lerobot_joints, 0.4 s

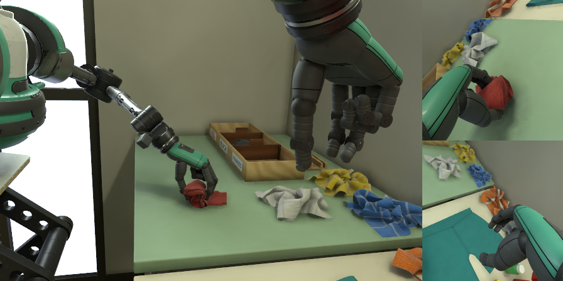R joints -4 103 23 101 112 -61 -12, 503 -380 278, -1 1 -100, 89 45 0, 49, tips 15 15 125, 23 79 126, 6 79 126, -10 40 66, -22 39 59. L joints 65 55 -85 126 20 -60 68, 460 90 21, 13 -5 -99, -94 30 -14, 30, tips 15 -25 124, 23 -72 125, 6 -69 125, -10 -41 60, -21 -40 54. Torso joints 220. Base. Camera 312 -685 377, 22 94 -26, 98 -21 4
{"right_j1.pos": -3.8, "right_j2.pos": 103.2, "right_j3.pos": 22.7, "right_j4.pos": 101.0, "right_j5.pos": 112.4, "right_j6.pos": -60.8, "right_j7.pos": -12.1, "right_grip.pos": 51, "right_thumb_x.pos": 15.1, "right_thumb_y.pos": 14.8, "right_thumb_z.pos": 124.7, "right_index_x.pos": 23.3, "right_index_y.pos": 78.9, "right_index_z.pos": 125.5, "right_middle_x.pos": 6.2, "right_middle_y.pos": 79.3, "right_middle_z.pos": 125.5, "right_ring_x.pos": -10.1, "right_ring_y.pos": 40.4, "right_ring_z.pos": 65.8, "right_little_x.pos": -21.7, "right_little_y.pos": 38.9, "right_little_z.pos": 59.4, "left_j1.pos": 65.4, "left_j2.pos": 55.5, "left_j3.pos": -85.2, "left_j4.pos": 126.2, "left_j5.pos": 19.8, "left_j6.pos": -59.6, "left_j7.pos": 68.4, "left_grip.pos": 31, "left_thumb_x.pos": 15.2, "left_thumb_y.pos": -25.5, "left_thumb_z.pos": 124.1, "left_index_x.pos": 23.2, "left_index_y.pos": -71.5, "left_index_z.pos": 124.8, "left_middle_x.pos": 6.0, "left_middle_y.pos": -68.6, "left_middle_z.pos": 124.7, "left_ring_x.pos": -9.5, "left_ring_y.pos": -41.1, "left_ring_z.pos": 60.1, "left_little_x.pos": -21.3, "left_little_y.pos": -40.1, "left_little_z.pos": 54.4, "t1.pos": 220.3, "forward.pos": 0.0, "left.pos": 0.0, "turn_left.pos": 0.0}

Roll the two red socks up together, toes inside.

{"right_j1.pos": -3.8, "right_j2.pos": 103.3, "right_j3.pos": 22.7, "right_j4.pos": 101.0, "right_j5.pos": 112.4, "right_j6.pos": -60.8, "right_j7.pos": -12.1, "right_grip.pos": 51, "right_thumb_x.pos": 15.3, "right_thumb_y.pos": 14.5, "right_thumb_z.pos": 124.7, "right_index_x.pos": 23.3, "right_index_y.pos": 78.9, "right_index_z.pos": 125.5, "right_middle_x.pos": 6.2, "right_middle_y.pos": 78.9, "right_middle_z.pos": 125.5, "right_ring_x.pos": -10.2, "right_ring_y.pos": 40.5, "right_ring_z.pos": 65.5, "right_little_x.pos": -21.3, "right_little_y.pos": 38.3, "right_little_z.pos": 58.7, "left_j1.pos": 65.6, "left_j2.pos": 54.8, "left_j3.pos": -85.1, "left_j4.pos": 125.4, "left_j5.pos": 20.2, "left_j6.pos": -59.5, "left_j7.pos": 68.1, "left_grip.pos": 35, "left_thumb_x.pos": 15.2, "left_thumb_y.pos": -23.4, "left_thumb_z.pos": 124.1, "left_index_x.pos": 23.2, "left_index_y.pos": -71.9, "left_index_z.pos": 124.7, "left_middle_x.pos": 6.0, "left_middle_y.pos": -70.5, "left_middle_z.pos": 124.7, "left_ring_x.pos": -10.0, "left_ring_y.pos": -40.6, "left_ring_z.pos": 65.1, "left_little_x.pos": -20.9, "left_little_y.pos": -38.5, "left_little_z.pos": 59.0, "t1.pos": 220.3, "forward.pos": 0.1, "left.pos": 0.0, "turn_left.pos": 0.0}
